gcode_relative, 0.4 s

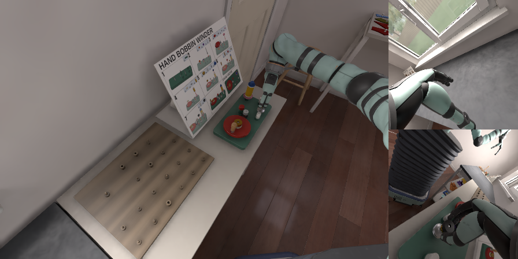R 72 -658 79, 0 0 -100, 52 86 0, 27, tips 12 19 105, 20 59 106, 5 59 105. L 537 159 319, 0 0 -100, -100 0 0, 81, tips 13 10 103, 18 -89 104, 3 -90 105. Base. Camera 402 -136 612, -7 -60 -79, -100 8 3

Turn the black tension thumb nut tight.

T1 G91 G1 X0.0 Y-0.2 Z-0.2 A-0.2 B-0.4 C-2.2 S13.4
T1 M100 (thumb) 1.0 11.9 -2.0
T1 M100 (index) -0.1 -5.3 -0.9
T1 M100 (middle) 0.0 -5.7 -1.0
T2 G91 G1 X-0.3 Y0.2 Z0.1
